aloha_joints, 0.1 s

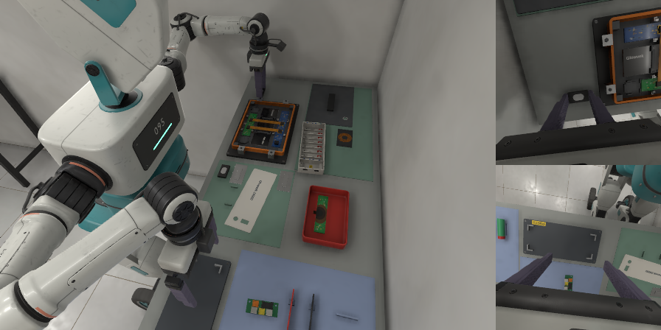R joints 133 62 -112 124 -64 94 -123, 343 -261 907, 0 0 -100, -3 100 0, 128. L joints 88 109 -79 117 -85 97 10, 267 518 819, 0 0 -100, 3 -100 0, 49. Torso joints 206. Base. Camera 545 -468 1519, -23 62 -75, 96 28 -6
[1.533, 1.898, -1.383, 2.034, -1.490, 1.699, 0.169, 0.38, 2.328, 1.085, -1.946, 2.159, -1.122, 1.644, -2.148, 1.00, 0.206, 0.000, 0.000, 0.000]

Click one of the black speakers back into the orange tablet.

[1.541, 1.888, -1.346, 2.028, -1.473, 1.741, 0.176, 0.30, 2.328, 1.086, -1.946, 2.159, -1.122, 1.644, -2.148, 1.00, 0.206, 0.000, 0.000, 0.000]
